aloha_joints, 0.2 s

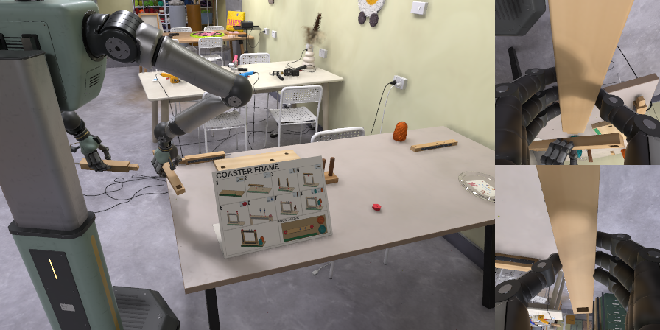R joints 23 65 -86 122 -3 -47 -34, 340 -214 873, 40 17 -90, -58 81 -11, 30, tips 0 -24 144, 23 24 146, 0 24 146, -23 24 146. L joints 66 38 -124 116 -20 -34 -39, 341 58 877, 16 -38 -91, 99 2 16, 30, tips 0 24 144, 23 -24 147, 0 -24 147, -23 -24 147. Torso joints 926. Base. Camera -867 -671 1594, 87 8 -49, 10 -99 1
[1.153, 0.665, -2.173, 2.018, -0.342, -0.597, -0.683, 0.24, 0.000, 0.024, 0.144, 0.023, -0.024, 0.147, 0.000, -0.024, 0.147, -0.023, -0.024, 0.147, 0.397, 1.135, -1.505, 2.131, -0.052, -0.823, -0.597, 0.24, 0.000, -0.024, 0.144, 0.023, 0.024, 0.146, 0.000, 0.024, 0.146, -0.023, 0.024, 0.146, 0.926, 0.000, 0.000, 0.000]

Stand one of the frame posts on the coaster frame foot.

[1.153, 0.667, -2.174, 2.024, -0.340, -0.603, -0.684, 0.12, 0.000, 0.005, 0.137, 0.023, -0.013, 0.144, 0.000, -0.013, 0.144, -0.023, -0.013, 0.144, 0.394, 1.138, -1.507, 2.135, -0.041, -0.824, -0.605, 0.12, 0.000, -0.001, 0.136, 0.023, 0.011, 0.142, 0.000, 0.011, 0.142, -0.023, 0.011, 0.142, 0.926, 0.010, 0.003, -0.003]
